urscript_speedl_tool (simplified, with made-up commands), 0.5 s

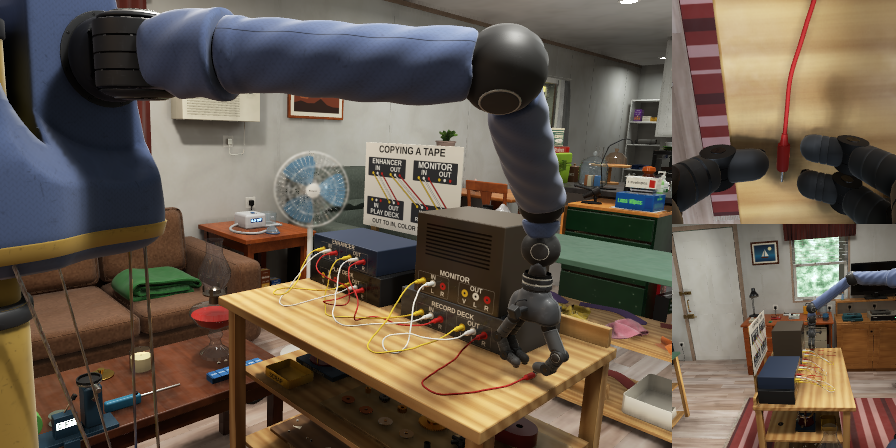R 428 491 1054, 0 100 1, -56 -1 83, 22, tips 0 -23 158, 15 22 160, -15 22 160. Base. Camera 1319, 1 18 98, 100 -3 0

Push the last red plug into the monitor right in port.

speedl(in_tool([0.001, -0.001, 0.020, 0.00, 0.00, 0.00]), a=5)
rq_move(218)
set_thumb([0.000, 0.000, 0.000])
set_index([0.000, 0.000, 0.000])
set_middle([0.000, 0.000, 0.000])
set_base([0.000, 0.000, 0.000])
